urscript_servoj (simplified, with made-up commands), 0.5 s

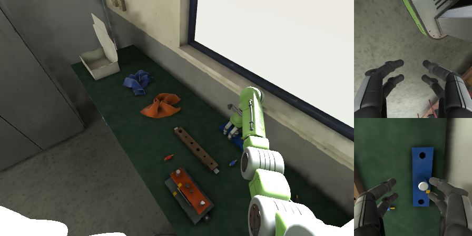R joints 12 28 31 38 41 -117 83, 621 -303 923, 2 3 -100, 56 -83 -2, 70, tips 18 -43 147, 18 43 147, -18 42 147, -18 -43 147. L joints 99 -17 17 43 140 51 138, -22 365 574, -31 -1 -95, -60 -78 20, 39, tips 18 28 147, 18 -28 146, -18 -28 146, -18 28 147. Torso joints 802. Base. Head 0 50. Camera 110 0 1645, 64 0 -77, 0 -100 0
right: servoj([0.2095, 0.4817, 0.5328, 0.6547, 0.7193, -2.0384, 1.4524])
right: rq_move(114)
right: set_thumb([0.018, -0.043, 0.147])
right: set_index([0.018, 0.043, 0.147])
right: set_middle([-0.018, 0.042, 0.147])
right: set_ring([-0.018, -0.043, 0.147])
left: servoj([1.7240, -0.2986, 0.3041, 0.7508, 2.4515, 0.8928, 2.4047])
left: rq_move(175)
left: set_thumb([0.018, 0.028, 0.147])
left: set_index([0.018, -0.028, 0.146])
left: set_middle([-0.018, -0.028, 0.146])
left: set_ring([-0.018, 0.028, 0.147])
set_torso([0.802])
set_base([0.000, 0.000, 0.0000])
set_head([0.0017, 0.8722])

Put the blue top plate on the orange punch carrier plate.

right: servoj([0.2317, 0.6216, 0.4043, 0.5656, 0.6340, -1.9383, 1.3900])
right: rq_move(113)
right: set_middle([-0.018, 0.043, 0.147])
left: rq_move(174)
left: set_index([0.018, -0.028, 0.147])
left: set_middle([-0.018, -0.028, 0.147])
left: set_ring([-0.018, 0.028, 0.146])
